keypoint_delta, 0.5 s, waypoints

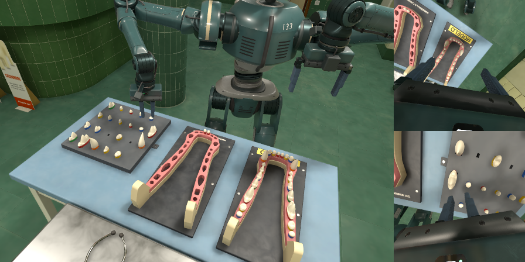R -150 601 800, 0 100 0, -99 0 -12, 26. L 352 357 632, 0 100 0, 100 0 -8, 110. Base. Camera 677, 4 64 76, 100 -6 0

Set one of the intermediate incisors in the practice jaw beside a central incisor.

R390527524498501477503501519 L499500500 B499500500
